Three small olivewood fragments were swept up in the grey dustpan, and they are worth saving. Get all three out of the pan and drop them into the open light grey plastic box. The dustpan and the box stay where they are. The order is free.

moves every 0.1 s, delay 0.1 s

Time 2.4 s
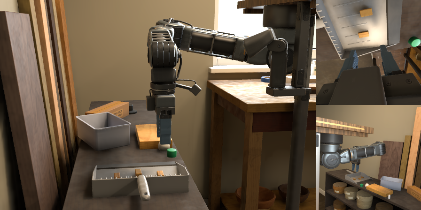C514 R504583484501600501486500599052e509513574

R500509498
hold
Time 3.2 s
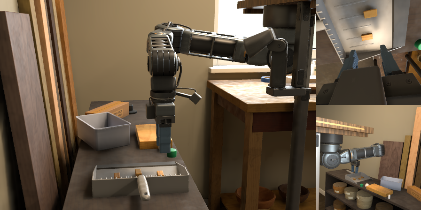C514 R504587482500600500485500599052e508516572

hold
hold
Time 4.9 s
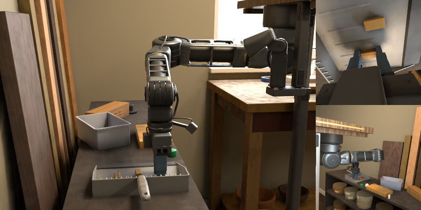C514 R501607482500600500485500599033e507527569

hold
hold
R500492501
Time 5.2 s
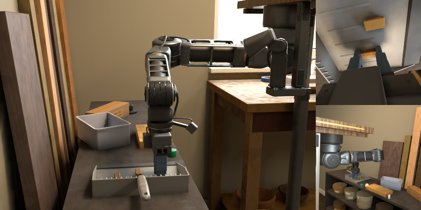C514 R501607482500600500485500599033e507527569

R499484502
R496471506
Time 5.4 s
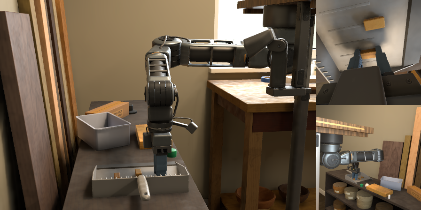C514 R501606482500600500485500599033e507527569

R493462513
R485460524499499500500
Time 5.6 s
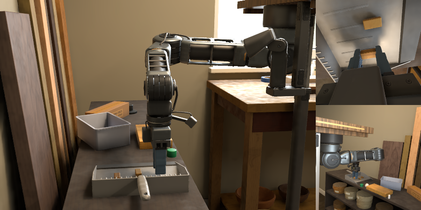C514 R500601483500600500485500599033e507524571

R479466534500497500500
R474475541500496500500
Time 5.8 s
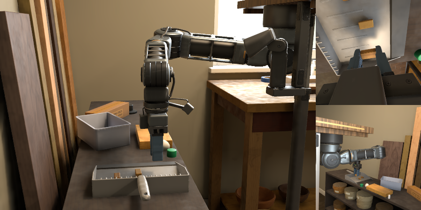C514 R497593487500600500485500599033e508519576

R471483544500496500500
R470490547500496500500
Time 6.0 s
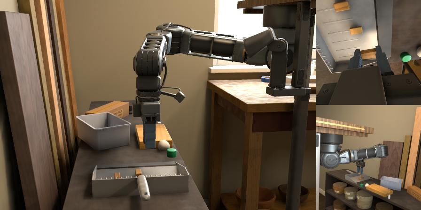C514 R492587495500600500482500598033e510516583

R470492547500495500500
R469493547500495500500
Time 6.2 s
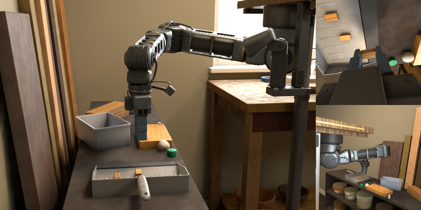C514 R485585505500600500479500598033e512515591

R469494547500495500500
R470494547500495501500
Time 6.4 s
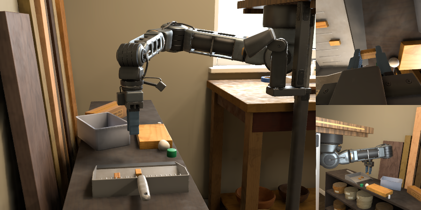C514 R479584515500600499475501597033e514515598

R470494547500495501500
R470494547500496500500
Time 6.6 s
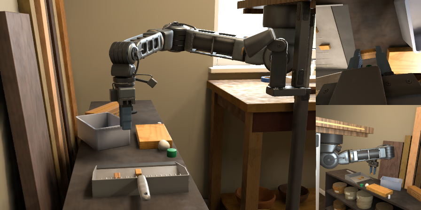C514 R472583525500600499472501596033e517515603

R470494547500496500500
R470495546500495500500
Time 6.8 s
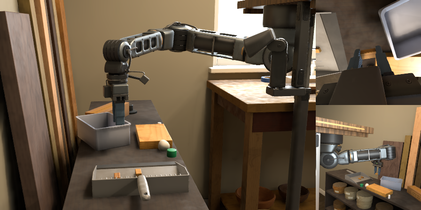C514 R465582535500600499469501595033e519516608

R470497547501495501500
R470503545501495501500
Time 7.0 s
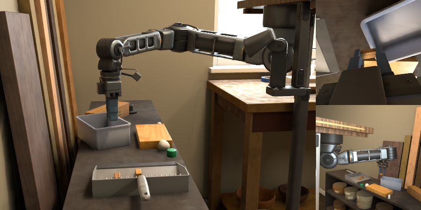C514 R459581545500600499465501594033e520517611

R471510545500496501500
R475523538500496500500
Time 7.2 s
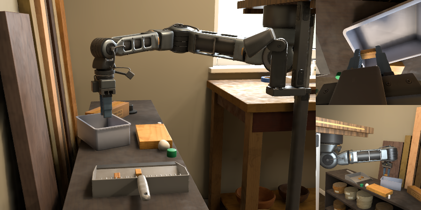C514 R452582554500600499462501592033e521518613

R480534532
R487537520
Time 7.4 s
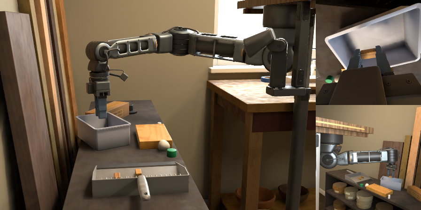C514 R446586563500600499459501591033e521521614

R494534510500499501519
R498524503
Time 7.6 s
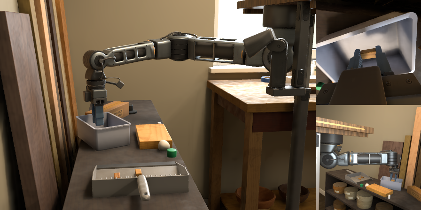C514 R443595568500600499459501591033e521526613

R500514500
R501506499
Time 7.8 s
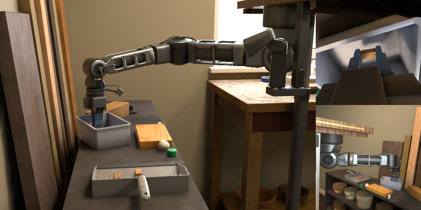C514 R442601569500600499458501591033e521530613

hold
hold
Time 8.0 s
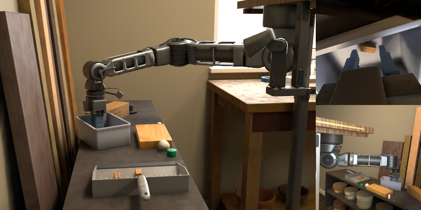C514 R442603569500600499458501591051e521531613

hold
R501498500
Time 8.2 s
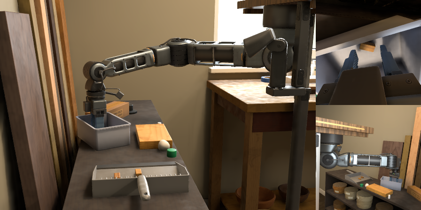C514 R442603569500600499458501591052e521531613

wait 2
R501491500
R501483499
